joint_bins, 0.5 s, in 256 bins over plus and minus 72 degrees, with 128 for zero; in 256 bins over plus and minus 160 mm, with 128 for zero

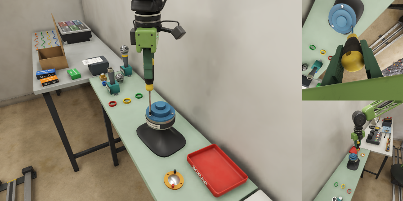R joints 5 38 77 0 65 -112, 957 -83 279, 0 0 -100, -96 -29 0, 33. Torso joints 578. Base. Camera 504 -286 530, 75 33 -57, 39 -92 -2

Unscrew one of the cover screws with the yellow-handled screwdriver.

128 128 127 128 129 124 0 128 128 128 128
